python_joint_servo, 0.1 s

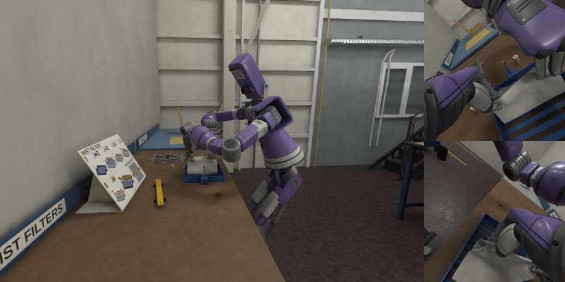R joints 104 35 -92 122 81 -51 -3, 353 42 107, 0 0 -100, 0 100 0, 0, tips 15 33 125, 22 47 124, 4 48 126, -13 47 122. L joints 79 31 -50 94 84 -81 -40, 491 44 108, 0 0 -100, -1 100 0, 2, tips 15 -35 126, 21 -51 126, 4 -54 125, -12 -47 121. Torso joints 445. Base. Camera 482 1318 465, -9 -98 -19, -100 9 0
right.servo_j([1.814, 0.609, -1.608, 2.131, 1.409, -0.890, -0.060])
right.gripper.move(0.000)
right.move_thumb(0.015, 0.033, 0.125)
right.move_index(0.022, 0.047, 0.124)
right.move_middle(0.004, 0.048, 0.126)
right.move_ring(-0.013, 0.047, 0.122)
left.servo_j([1.377, 0.543, -0.877, 1.641, 1.469, -1.408, -0.703])
left.gripper.move(0.002)
left.move_thumb(0.015, -0.035, 0.126)
left.move_index(0.021, -0.051, 0.126)
left.move_middle(0.004, -0.054, 0.125)
left.move_ring(-0.012, -0.047, 0.121)
torso.move(0.445)
base.move(0.000, 0.000, 0.000)

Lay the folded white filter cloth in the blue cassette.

right.servo_j([1.760, 0.522, -1.638, 2.068, 1.312, -0.863, -0.016])
right.move_thumb(0.016, 0.047, 0.120)
right.move_index(0.021, 0.041, 0.122)
right.move_middle(0.004, 0.043, 0.124)
left.servo_j([1.318, 0.594, -0.866, 1.627, 1.476, -1.379, -0.789])
left.gripper.move(0.000)
left.move_thumb(0.016, -0.053, 0.120)
left.move_index(0.020, -0.042, 0.122)
left.move_middle(0.004, -0.052, 0.124)
left.move_ring(-0.012, -0.048, 0.121)
